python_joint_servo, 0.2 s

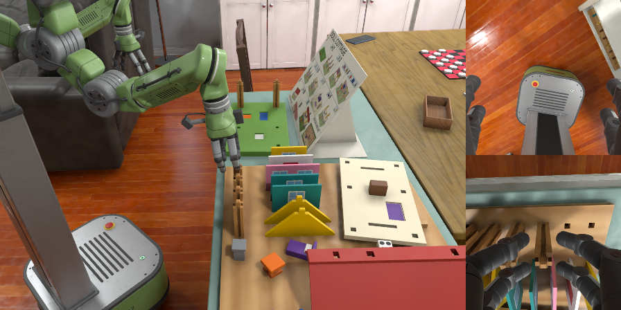R joints 68 -18 54 80 128 141 14, 243 -562 129, 10 -10 -99, 72 70 0, 27, tips 18 -22 147, 18 22 147, -18 21 147, -18 -22 146. L joints -13 -40 80 70 125 142 -123, 400 124 128, 0 0 -100, 17 -98 0, 126, tips 18 74 147, 18 -74 147, -18 -74 147, -18 74 147. Torso joints 709. Base. Camera -278 -1128 679, 56 60 -57, 71 -71 -4
right.servo_j([1.184, -0.311, 0.950, 1.404, 2.239, 2.464, 0.250])
right.gripper.move(0.027)
right.move_thumb(0.018, -0.022, 0.147)
right.move_index(0.018, 0.022, 0.147)
right.move_middle(-0.018, 0.021, 0.147)
right.move_ring(-0.018, -0.022, 0.146)
left.servo_j([-0.222, -0.692, 1.389, 1.219, 2.180, 2.474, -2.139])
left.gripper.move(0.126)
left.move_thumb(0.018, 0.074, 0.147)
left.move_index(0.018, -0.074, 0.147)
left.move_middle(-0.018, -0.074, 0.147)
left.move_ring(-0.018, 0.074, 0.147)
torso.move(0.709)
base.move(0.000, 0.000, 0.000)

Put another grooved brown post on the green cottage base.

right.servo_j([1.184, -0.307, 0.939, 1.419, 2.228, 2.480, 0.238])
right.gripper.move(0.016)
right.move_thumb(0.018, -0.016, 0.147)
right.move_index(0.018, 0.017, 0.147)
right.move_middle(-0.018, 0.017, 0.147)
right.move_ring(-0.018, -0.017, 0.146)
left.servo_j([-0.222, -0.701, 1.417, 1.211, 2.163, 2.497, -2.156])
torso.move(0.702)
